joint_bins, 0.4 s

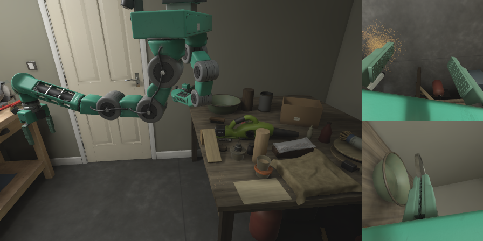R joints 51 -61 64 78 67 64 -7, 110 -681 285, -26 -97 -1, 0 -1 100, 1. L joints 9 24 54 30 127 139 118, 594 326 317, 0 0 -100, 0 -100 0, 104. Torso joints 558. Base. Camera -262 964 771, 25 -87 -42, -96 -27 -3

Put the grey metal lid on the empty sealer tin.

128 128 128 128 128 128 128 0 128 128 128 128 128 128 128 255 128 102 121 130
